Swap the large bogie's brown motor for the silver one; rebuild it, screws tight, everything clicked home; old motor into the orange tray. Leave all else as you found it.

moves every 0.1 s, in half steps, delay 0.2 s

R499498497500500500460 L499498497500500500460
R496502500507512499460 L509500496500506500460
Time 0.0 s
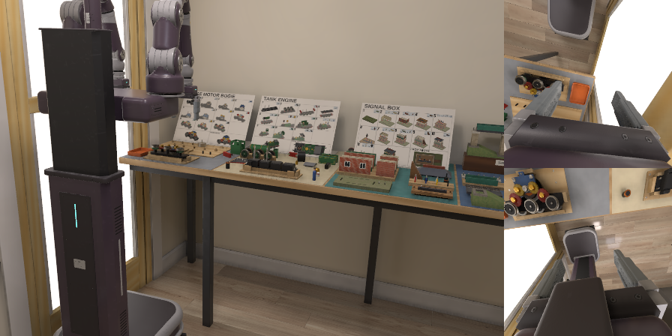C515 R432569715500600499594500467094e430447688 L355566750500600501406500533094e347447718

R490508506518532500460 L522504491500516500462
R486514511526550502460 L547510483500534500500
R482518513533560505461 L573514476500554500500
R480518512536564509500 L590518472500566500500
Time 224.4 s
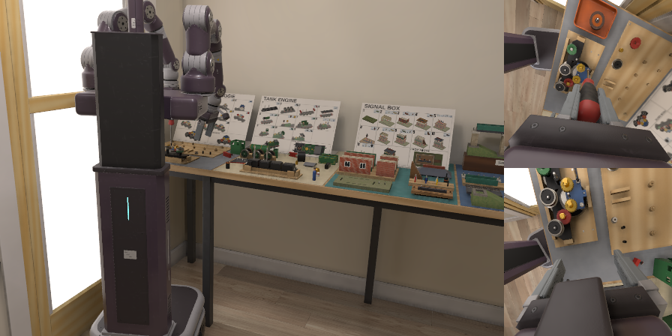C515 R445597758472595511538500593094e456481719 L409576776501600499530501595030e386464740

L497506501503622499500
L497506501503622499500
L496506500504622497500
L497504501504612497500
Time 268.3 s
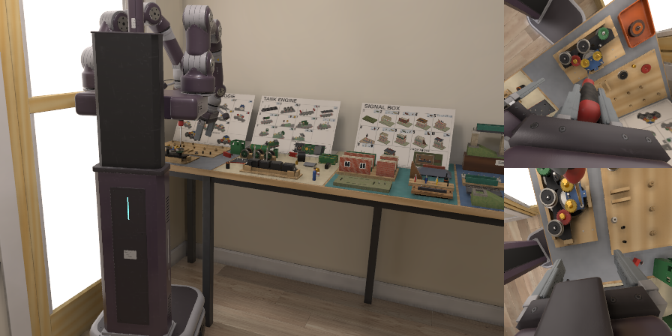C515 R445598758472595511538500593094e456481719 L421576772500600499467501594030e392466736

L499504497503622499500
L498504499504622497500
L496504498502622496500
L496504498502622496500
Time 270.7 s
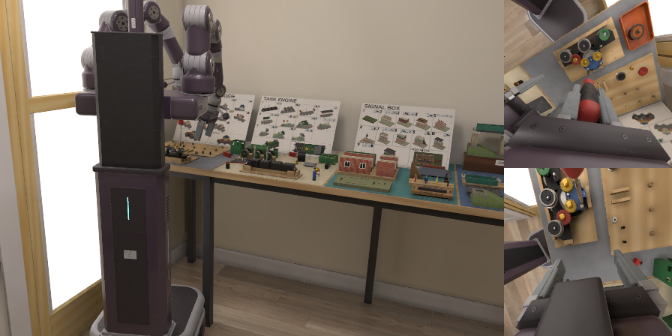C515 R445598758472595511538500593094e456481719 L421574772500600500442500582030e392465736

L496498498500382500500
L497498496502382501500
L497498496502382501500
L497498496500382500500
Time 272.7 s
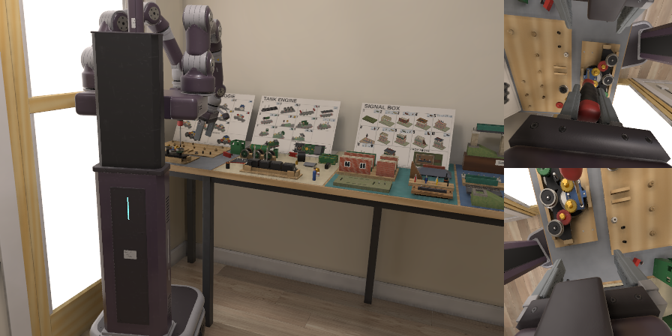C515 R445598758472595511538500593094e456481719 L420576772500600499443500418030e392466736

L499504497500622500500
L499504497500622500500
L499506497500622500500
L499504497500622500500
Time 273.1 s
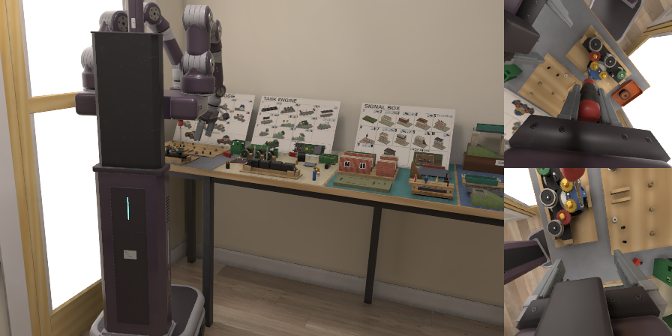C515 R445598758472595511538500593094e456481719 L420576772500600500400500491030e392466736

L498504499501622498500
L496504498503622499500
L499504497503622499500
L499504497502622501500
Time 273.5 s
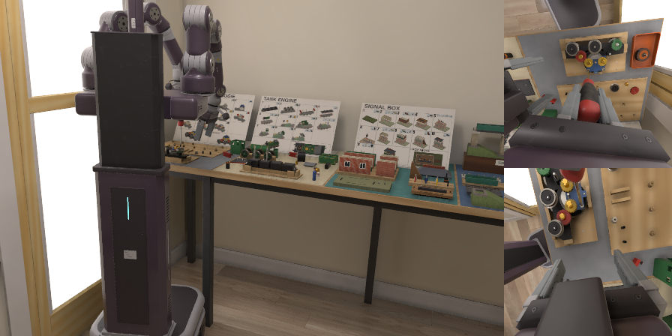C515 R445598758472595511538500593094e456481719 L421576772500600499430501571030e392466737

L498504499502622501500
L496504498503622499500
L496504498503622499500
L496504498503622499500
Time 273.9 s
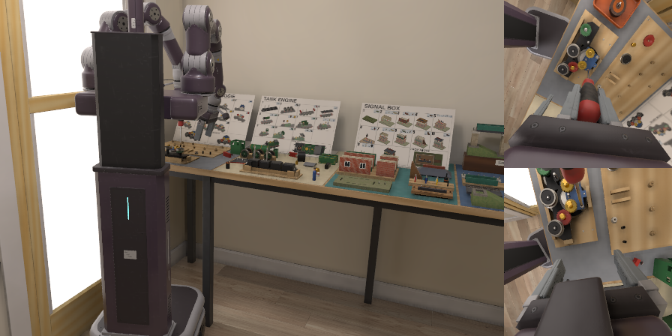C515 R445598758472595511538500593094e456481719 L421576772500600499510501599030e392466736

L496504498503622499500
L496504500503622499500
L497504501503622499500
L497506501502622496500
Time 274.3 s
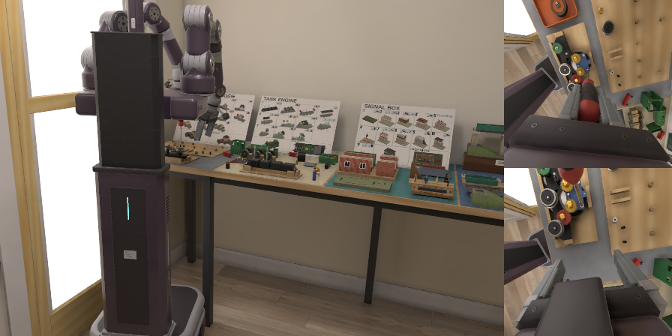C515 R445598758472595511538500593094e456481719 L421576771500600499583501555030e392466736

L498504499502612496500
L498496499
L500488500503504499500
L500486500503446499500
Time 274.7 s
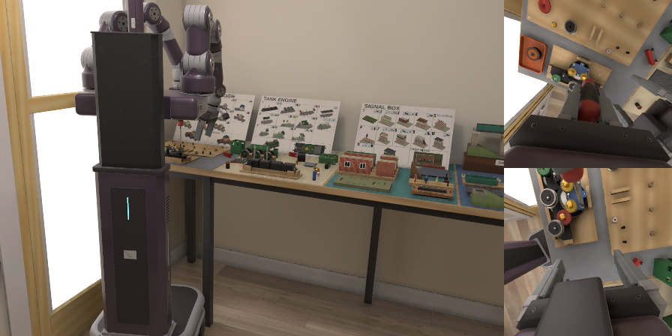C515 R445598758472595511538500593094e456481719 L420576771500600499596500473030e392466736

L501492498502404501500
L499496497500386500500
L499498497500384500500
L500498500502382501500
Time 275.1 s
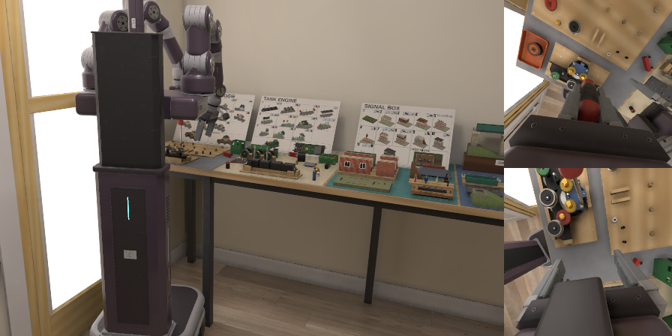C515 R445598758472595511538500593094e456481719 L420574771500600500600500503030e392465735

L500498500501382503500
L500498500500382500500
L498498499500384500500
L497498501502382501500
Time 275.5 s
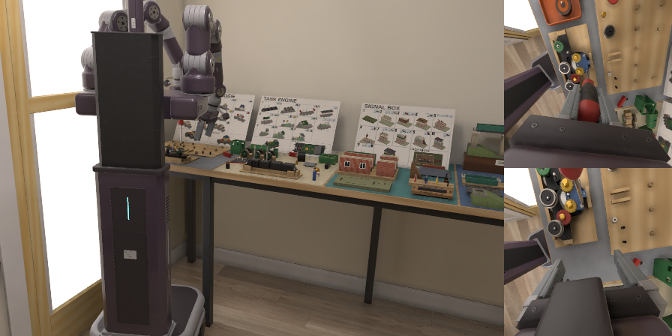C515 R445598758472595511538500593094e456481719 L421574772500600500563500578030e392465735

L497498501502382501500
L498498499500382500500
L496498498500382500500
L496498498500382500500
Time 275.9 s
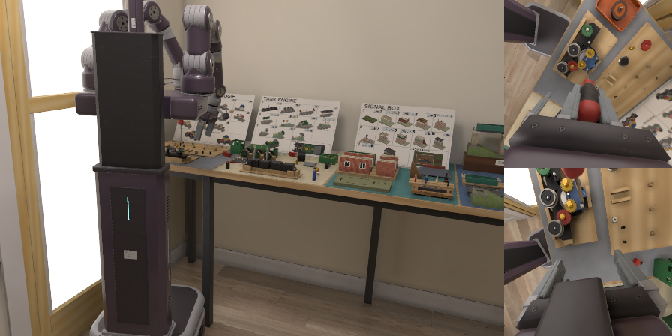C515 R445598758472595511538500593094e456481719 L421574772500600501482499598030e392465735

L496498498500382500500
L496498498502382501500
L496498498502382501500
L496498498500382500500
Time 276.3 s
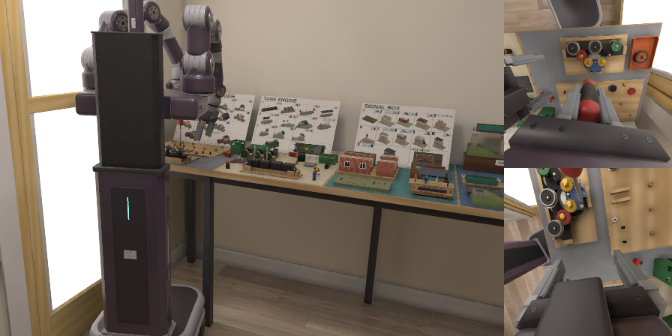C515 R445598758472595511538500593094e456481719 L420574772500600500413500550030e392465736

L496498498500382500500
L497498496502382501500
L498498495502382501500
L500498496500382500500
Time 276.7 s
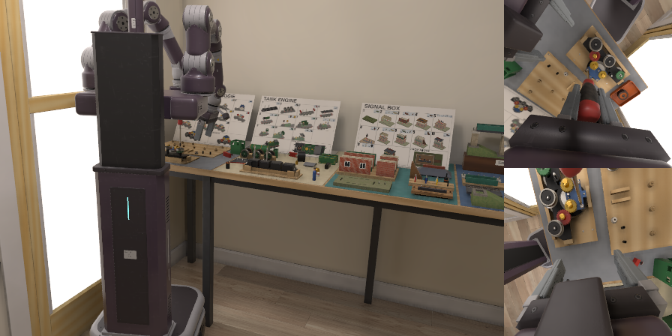C515 R445598758472595511538500593094e456481719 L420574772500600500406500466030e391465736

L499498497500390500500
L498498499502430501500
L496498498502474501500
hold
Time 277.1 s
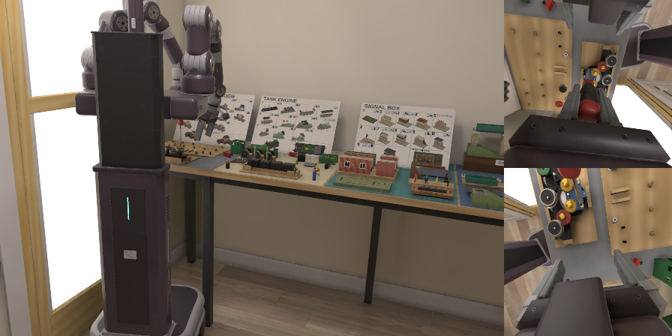C515 R445598758472595511538500593094e456481719 L420575772500600499463499407030e391465736

L499498497500500500500
hold
L499506497
L499514497500508500500
L501512498501546498500
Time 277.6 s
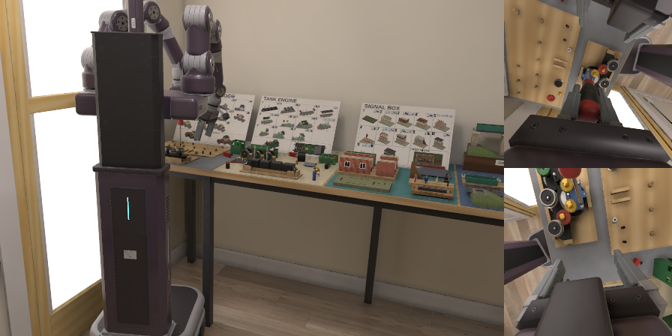C515 R445598758472595511538500593094e456481719 L420575772499600500474500404030e392465736

L501504498499590497500
L498504499498614499500
L498504499498620499500
L499504497498620499500
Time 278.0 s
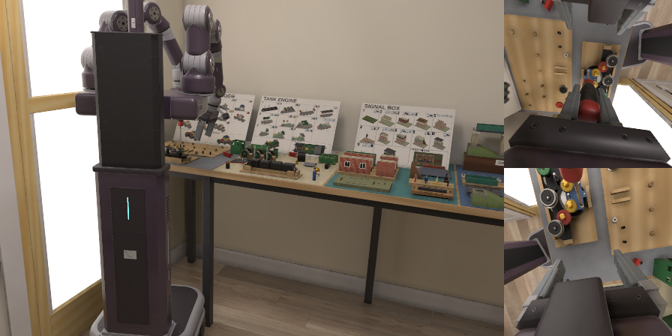C515 R445598758472595511538500593094e456481719 L420576772499600500444500417030e392466736

L499504497500620500500
L499504497501618498500
L499504497501618498500
L500504500501620498500
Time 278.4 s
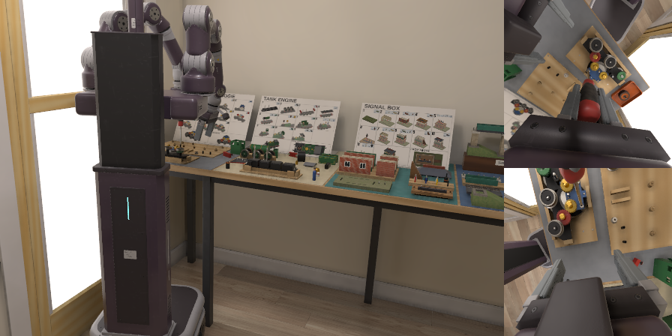C515 R445598758472595511538500593094e456481719 L421576772500600500401499489030e392466736

L500504500501620498500
L500504500501620498500
L499504497501620498500
L499504497501620498500
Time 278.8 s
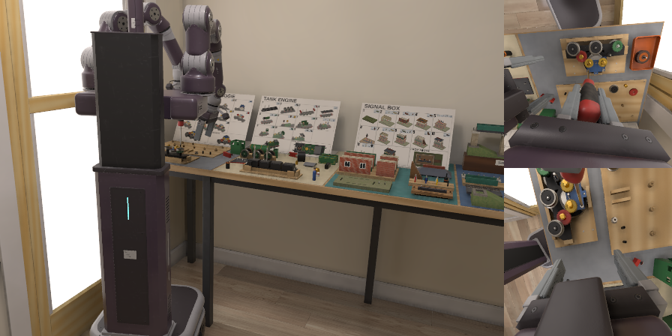C515 R445598758472595511538500593094e456481719 L421576772500600500427500569030e392466736

L499504497501620498500
L499504497501620498500
L499504497502612496500
L498504499502572496500
